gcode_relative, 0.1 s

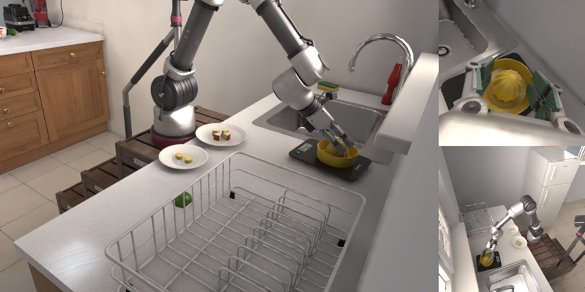R 825 27 86, 58 46 -67, 62 -79 0, 75. Camera 983 -924 518, -46 75 -48, 83 55 6

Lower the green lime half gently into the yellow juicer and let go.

G91 G1 X-6.1 Y-5.6 Z18.1
